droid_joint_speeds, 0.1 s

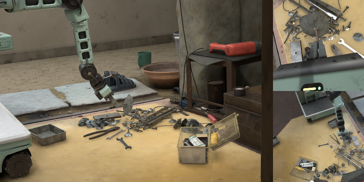R joints -15 82 5 88 30 -28 -4, 798 36 104, 57 0 -82, -18 -98 -12, 4. Torso joints 182. Camera -26 -1762 657, 45 86 -24, 88 -47 -6

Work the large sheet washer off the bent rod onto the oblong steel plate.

[-0.48, 0.08, -0.03, -0.26, 0.74, 0.19, -0.18, 1.00, 0.029]
